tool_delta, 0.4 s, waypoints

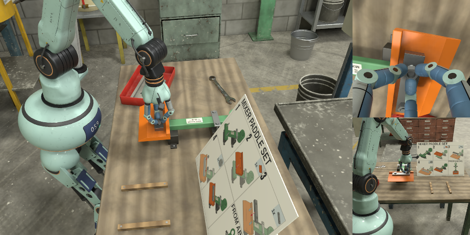R -91 659 827, 1 100 0, -96 1 27, 14, tips 0 -15 146, 12 8 146, -14 7 146. Base. Camera 783, -3 62 78, 100 4 0

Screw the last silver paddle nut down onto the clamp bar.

R500500499500500461512t500493500i506504499m495503500
